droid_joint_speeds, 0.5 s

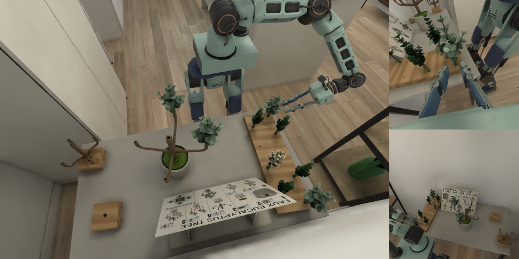R joints -86 85 -45 66 18 94 139, 293 292 100, -5 -86 -51, -100 6 0, 31. Torso joints 408. Base. Camera 756 -263 843, -51 8 -86, 21 98 -3

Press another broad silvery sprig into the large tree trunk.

[-0.01, 0.02, 0.01, 0.05, 0.02, -0.05, 0.00, 0.78, 0.003, 0.000, 0.000, 0.000]
